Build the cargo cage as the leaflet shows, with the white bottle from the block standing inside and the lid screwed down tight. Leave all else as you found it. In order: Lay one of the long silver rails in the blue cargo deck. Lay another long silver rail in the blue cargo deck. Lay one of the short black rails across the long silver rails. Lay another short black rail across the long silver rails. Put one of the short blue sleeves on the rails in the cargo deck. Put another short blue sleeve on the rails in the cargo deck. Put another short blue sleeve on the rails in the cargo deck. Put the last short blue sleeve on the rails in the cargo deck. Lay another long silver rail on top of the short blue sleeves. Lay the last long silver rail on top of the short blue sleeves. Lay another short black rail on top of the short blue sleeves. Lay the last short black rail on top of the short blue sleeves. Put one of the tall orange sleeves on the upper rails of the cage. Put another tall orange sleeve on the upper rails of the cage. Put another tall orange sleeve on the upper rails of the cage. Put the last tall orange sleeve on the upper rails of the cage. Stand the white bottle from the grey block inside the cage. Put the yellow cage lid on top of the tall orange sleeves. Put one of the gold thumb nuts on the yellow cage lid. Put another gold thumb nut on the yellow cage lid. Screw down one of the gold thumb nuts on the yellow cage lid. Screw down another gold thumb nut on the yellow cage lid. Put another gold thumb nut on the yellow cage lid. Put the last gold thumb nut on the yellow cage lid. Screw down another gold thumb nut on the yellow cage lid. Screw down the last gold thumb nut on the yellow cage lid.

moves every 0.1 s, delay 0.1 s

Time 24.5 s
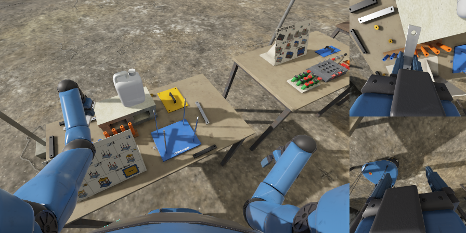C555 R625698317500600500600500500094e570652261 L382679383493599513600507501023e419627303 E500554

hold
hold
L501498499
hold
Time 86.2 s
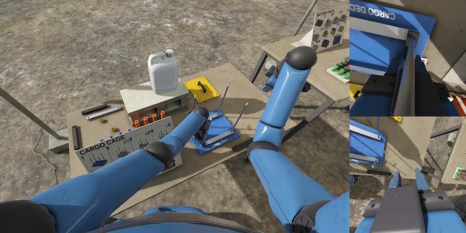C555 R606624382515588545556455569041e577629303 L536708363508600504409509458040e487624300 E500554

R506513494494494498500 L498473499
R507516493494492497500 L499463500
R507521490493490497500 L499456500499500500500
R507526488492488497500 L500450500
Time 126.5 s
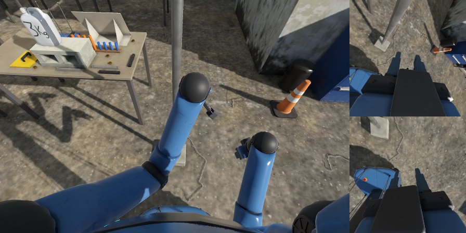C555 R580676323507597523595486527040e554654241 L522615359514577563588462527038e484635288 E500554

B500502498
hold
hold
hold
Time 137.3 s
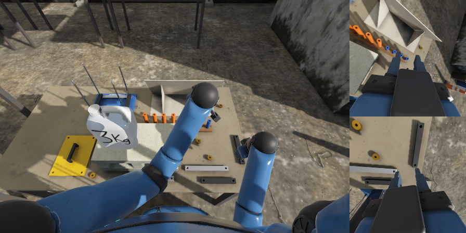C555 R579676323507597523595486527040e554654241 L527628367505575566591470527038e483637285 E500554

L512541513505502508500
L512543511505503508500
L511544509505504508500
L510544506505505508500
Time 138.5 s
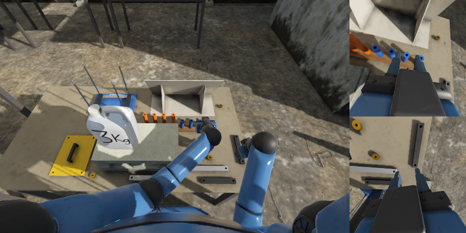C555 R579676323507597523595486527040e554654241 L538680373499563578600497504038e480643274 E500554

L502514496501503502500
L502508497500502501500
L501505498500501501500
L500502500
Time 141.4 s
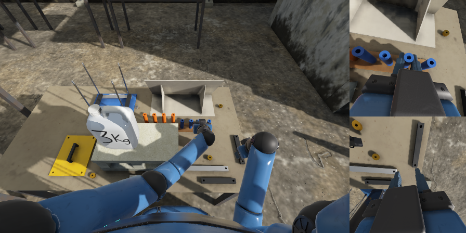C555 R579676323507597523595487527040e554654240 L538694381501562578600500499021e482640280 E500554

L499466500500499501500
L496461502499498503500
L491457504498496505500
L483455507497493507500
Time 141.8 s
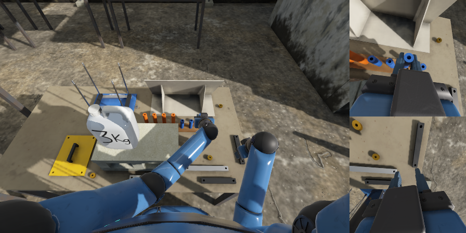C555 R579676323507597523595486527040e554654241 L537679381499563578600501500021e481641279 E500554

L476455510495491509500
L472456511493489508500
L470457512493488506500
L469459514493488503500
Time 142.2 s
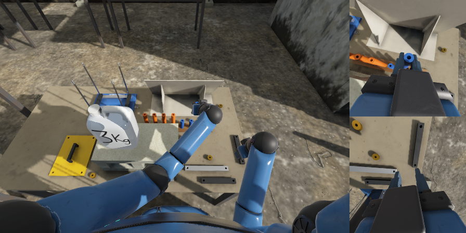C555 R579676323507597523595486527040e554654241 L528660385483567572599513511021e485636285 E500554

L467461517493487501500
L467464520493487499500
L467466522493487497500
L467468524492488496500
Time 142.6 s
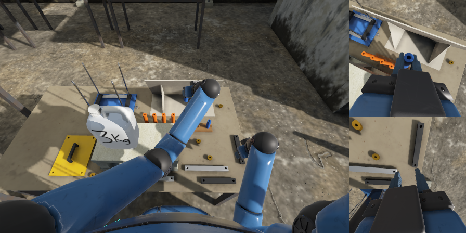C555 R579676323507597523595486527040e554654241 L514643392470574560595516528021e487627297 E500554

L468468525492489496500
L468469524492491496500
L467470524491494496500
L466472523490498497500
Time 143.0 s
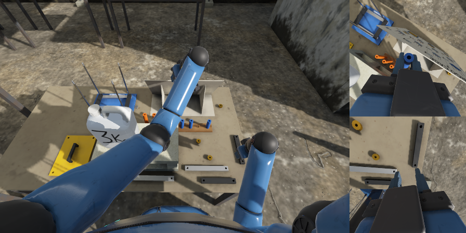C555 R579676323507597523595486527040e554654240 L502631401466581547590515540021e484612312 E500554

L464472522489501497500
L462475520488504497500
L459478518489507497500
L456482516491510497500
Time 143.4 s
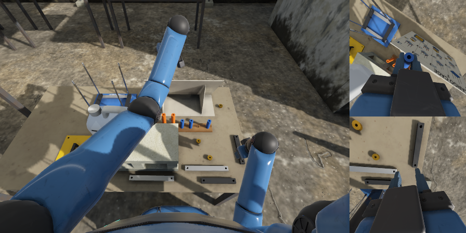C555 R579676323507597523595486527040e554654240 L484617413470590530591518538021e476595325 E500554

L454485514493510497500
L452488513496509497500
L451490512498509497500
L451492510499508498500
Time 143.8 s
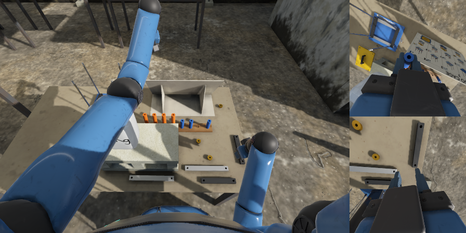C555 R579676323507597523595487527040e554654240 L464611419478595524596517522021e463584332 E500554

L450493509500507498500
L450494508502506498500
L449495507503505498500
L449496505504504498500
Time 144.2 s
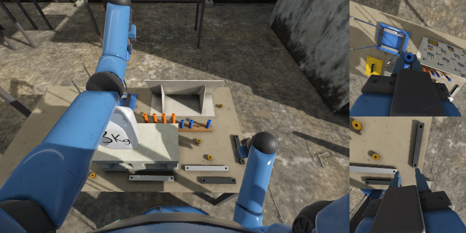C555 R579676323507597523595487527040e554654240 L442608424484595526598514511021e449582334 E500554

L449496503505503498500
L449497501505503498500
L448498500505503499500
L448499498506502499500
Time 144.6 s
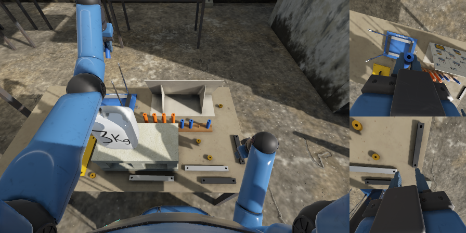C555 R579676323507597523595487527040e554654240 L419606425489594533599510506021e435583333 E500554

L448499496508501499500
L449500494508501499500
L450502492509501500500
L450503489510501500500
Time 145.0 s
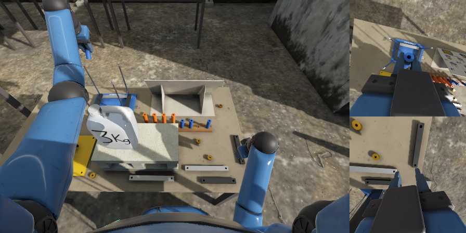C555 R579676323507597523595487527040e554654240 L396606424491590543600508505021e422587329 E500554

L452506486511501500500
L458510483513501499500
L466514479514502499500
L479516478514502499500
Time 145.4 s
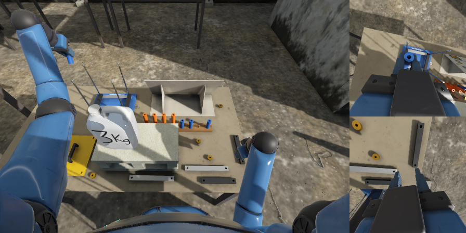C555 R579676323507597523595487527040e554654240 L375609418492581558600506505021e411599320 E500554

L494517479513502498500
L504515482511502497500
L509512484509502498500
L511510487507502498500
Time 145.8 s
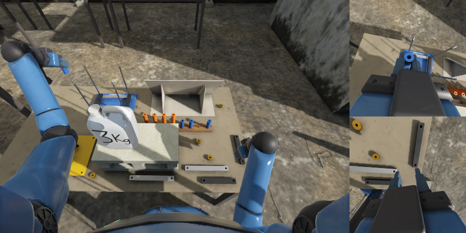C555 R580676323507597523595486527040e554654241 L371616409496569573600503502021e409617308 E500554

L509507490505502498500
L506504493503502499500
L504502496
hold
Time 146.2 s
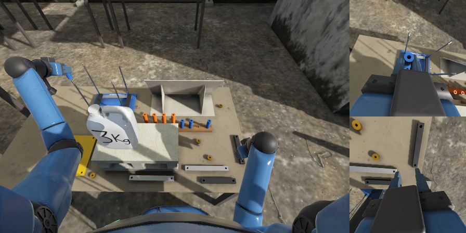C555 R579676323507597523595486527040e554654241 L374620404500563578600501500021e411625301 E500554

L501500500
hold
hold
hold
L499501500502500499500
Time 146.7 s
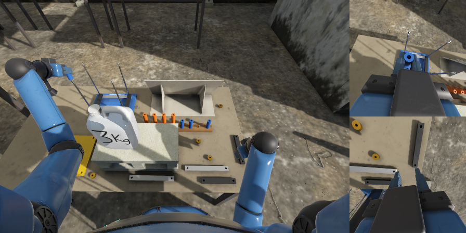C555 R579676323507597523595486527040e554654240 L375620404500562578600501499021e411626301 E500554

L498503500
L498504500502500500500
L498503500503500500500
L498502500
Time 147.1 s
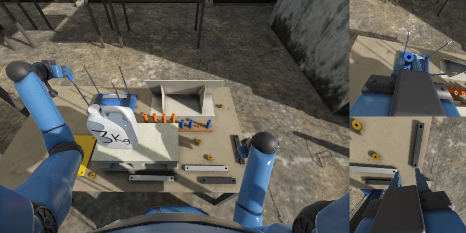C555 R579676323507597523595486527040e554654241 L374621404501560580600500499021e412627300 E500554

L499502499
hold
L500501500
L500502500
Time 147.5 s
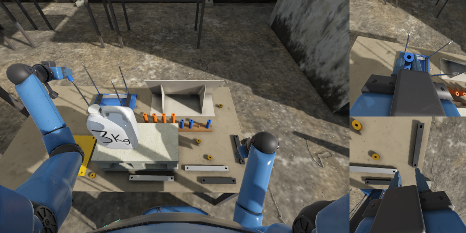C555 R579676323507597523595486527040e554654241 L374622404501559581600500499021e412627299 E500554

L500503500
L500503500
L500504500
L500504499
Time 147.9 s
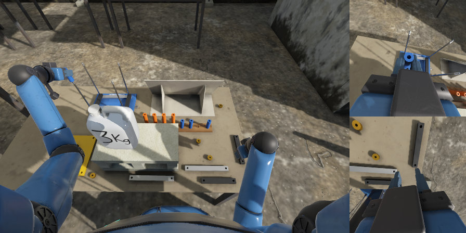C555 R579676323507597523595486527040e554654241 L374624404501559581600500499021e412628298 E500554

L500504499
hold
hold
hold
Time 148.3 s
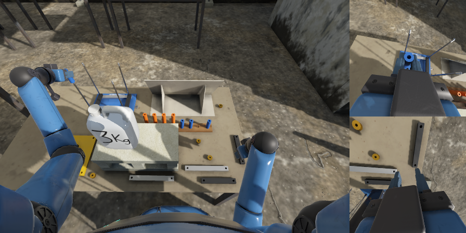C555 R579676323507597523595486527040e554654241 L374625404501559581600500499021e412628298 E500554

L500506500
L500513500
L501521500
L500528500
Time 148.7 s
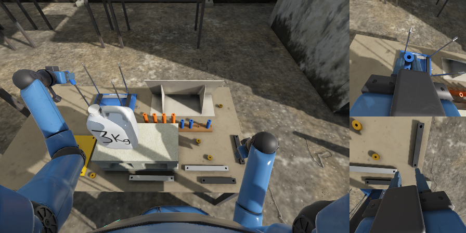C555 R579676323507597523595486527040e554654241 L374629404501559581600500499021e413629297 E500554

L500535500
L500541499
L500543500
L500543500
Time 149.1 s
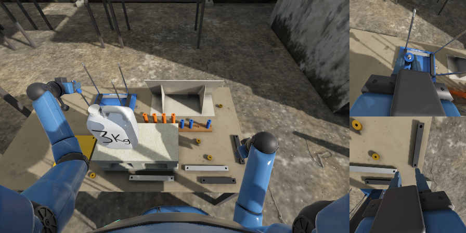C555 R579676323507597523595486527040e554654241 L374643404501559581600500499021e415633293 E500554

L500543500
L500544500
L500544500
L500543500
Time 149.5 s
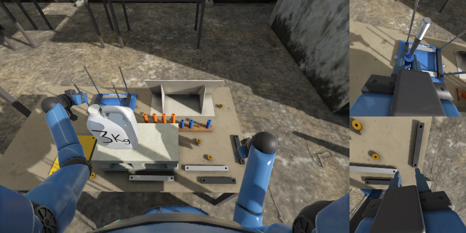C555 R579676323507597523595486527040e554654241 L374665404501559581600500499021e417636290 E500554

L500540500
L500536500
L500529500
L500522500
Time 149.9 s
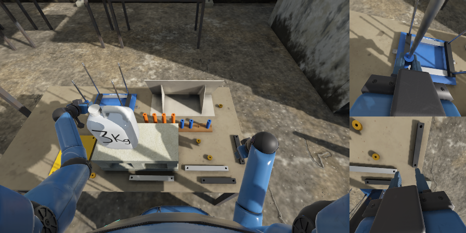C555 R579676323507597523595486527040e554654241 L374682404501559581600500499021e417636290 E500554

L500514500500500500500
L500507500
hold
L500501500
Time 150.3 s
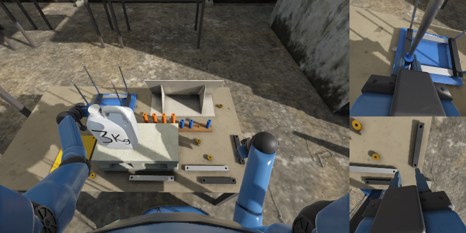C555 R579676323507597523595486527040e554654241 L374687404501559581600500499021e416635291 E500554

hold
hold
L500501500500500500517
hold
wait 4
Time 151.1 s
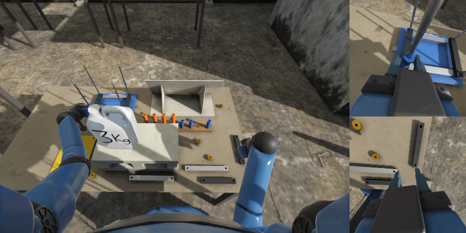C555 R579676323507597523595486527040e554654241 L374688404501559581600500499038e416635291 E500554

L500495496
L500489489
L499482483499500500500
L497475481499499500500
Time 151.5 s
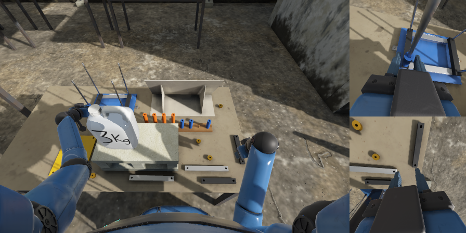C555 R579676323507597523595486527040e554654240 L374685402501559581600500499038e417637289 E500554

L486475484498497501500
L470481488496494501500
L457487491494492501500
L450492492492490502500
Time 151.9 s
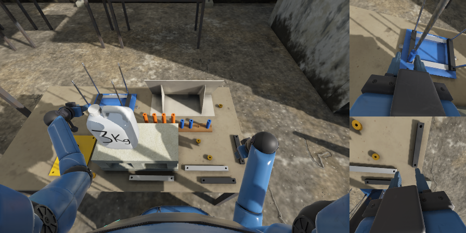C555 R579676323507597523595487527040e554654241 L367676395496562579600501504038e417639285 E500554

L446491493492489502500
L447487492492488501500
L452480493491488500500
L459471497490489498500
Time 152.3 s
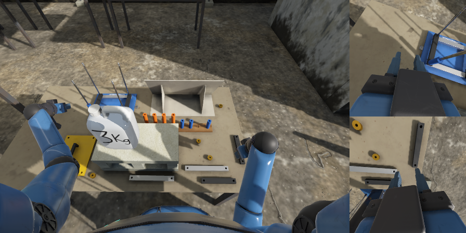C555 R580676323507597523595486527040e554654240 L344671391483570569598504520038e407631290 E500554

L473463505490491496500
L493458513491493494500
L511458519492496493500
L524461522493499493500
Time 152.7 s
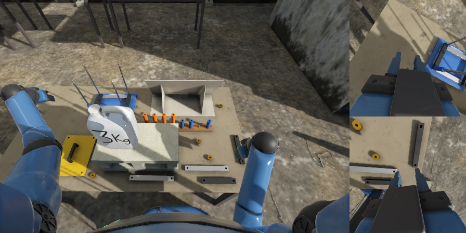C555 R580676323507597523595486527040e554654241 L332659392478579557595503532038e398615301 E500554

L533465522494501493500
L538468521495503494500
L540471520496504494500
L542472518496504494500
